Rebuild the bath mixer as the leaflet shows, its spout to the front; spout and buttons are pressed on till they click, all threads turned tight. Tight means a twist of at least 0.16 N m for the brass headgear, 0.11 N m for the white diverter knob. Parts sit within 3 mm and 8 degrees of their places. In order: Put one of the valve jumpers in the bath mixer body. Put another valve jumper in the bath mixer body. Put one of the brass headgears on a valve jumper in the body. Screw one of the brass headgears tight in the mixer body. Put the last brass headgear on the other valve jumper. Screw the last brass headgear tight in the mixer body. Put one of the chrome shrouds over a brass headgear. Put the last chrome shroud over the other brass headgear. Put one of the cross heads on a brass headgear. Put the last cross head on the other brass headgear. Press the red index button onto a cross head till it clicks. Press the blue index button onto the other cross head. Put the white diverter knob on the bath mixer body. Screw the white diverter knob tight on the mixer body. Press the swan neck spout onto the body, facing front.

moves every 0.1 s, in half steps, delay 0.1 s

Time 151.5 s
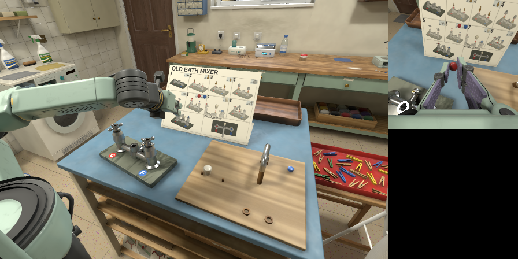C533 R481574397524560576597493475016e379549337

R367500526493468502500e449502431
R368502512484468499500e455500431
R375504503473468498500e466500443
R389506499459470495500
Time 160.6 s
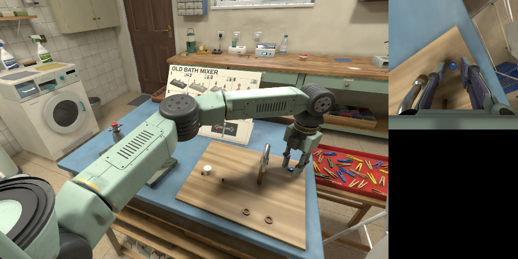C533 R582616365500600500553500415033e493559354

R500500500
hold
hold
hold
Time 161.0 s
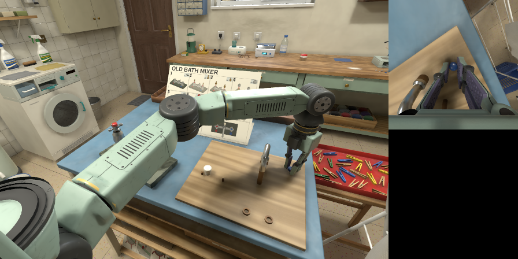C533 R582616365500600500553500415017e493559354

hold
hold
hold
hold
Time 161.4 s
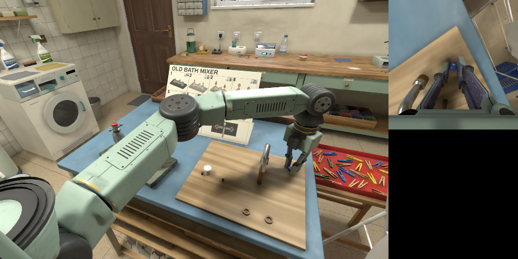C533 R582616365500600500553500415016e493559354

R500486500
R500468500503498499500
R493446502508496490500
R486432504516494478500
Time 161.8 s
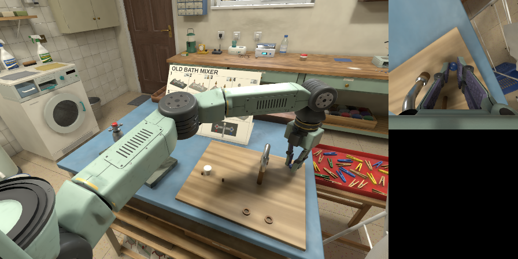C533 R582610365503600503554501416016e490555354

R479426508522492465500
R473426506527490456500
R467432506528488454500
R461434508530488453500e384468521
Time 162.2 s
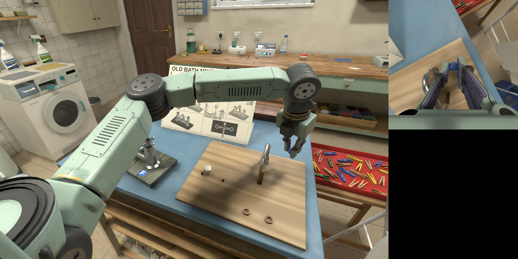C533 R577596366527594520560500420016e474547360

R453434510528488452500
R443436513528488452500
R427440518525486456500
R412448524521484463500
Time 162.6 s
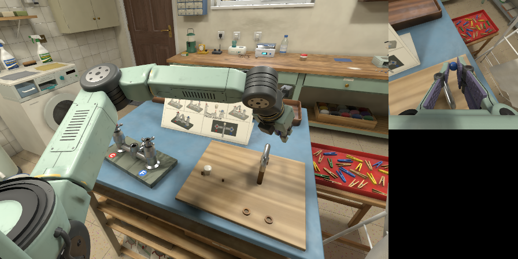C533 R564580369556569545567494426016e441541363

R395462531514480475500
R381478535511478487500
R374490537505478497500
R370496538501478504500
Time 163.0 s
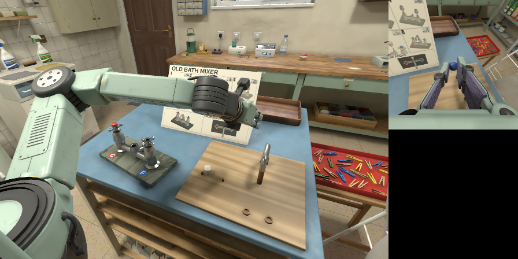C533 R543575374558557558575490434016e422541360

R368500537499476508500
R369502533499476510500e405494448
R369504529496476513500e410492441
R368504524491478516500e415494437
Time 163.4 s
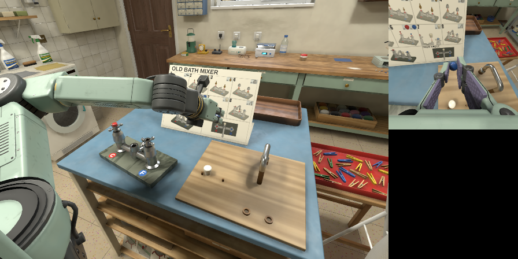C533 R511574382543561567586495449016e395541347

R372504519482478515500
R376506512474478517500
R388508501463480517500
R400508491454482519500
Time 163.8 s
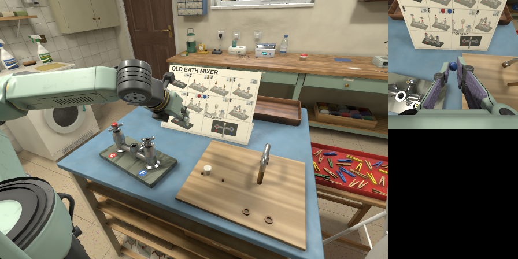C533 R485575384526576560593497464016e380542334

R415508483445484520500
R430508477441484519500
R441508474441486519500
R447510474443488519500
